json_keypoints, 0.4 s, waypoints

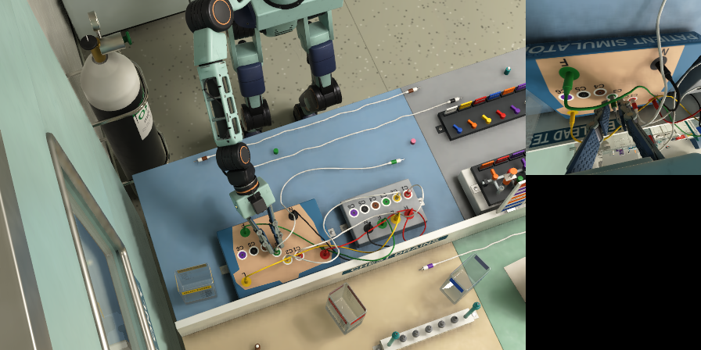R 731 -265 925, 65 15 -75, -23 97 0, 19. Base. Camera 1317 -436 2838, -38 10 -92, 31 95 -2
{"arm": {"points": [652.9, -283.2, 1014.8, 735.1, -283.8, 925.2, 726.3, -245.9, 925.4]}, "base": [0.0, 0.0, 0.000]}

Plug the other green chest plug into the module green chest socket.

{"arm": {"points": [642.0, -284.7, 1030.0, 724.0, -285.5, 940.3, 715.2, -247.6, 940.3]}, "base": [-0.2, 0.2, 0.000]}
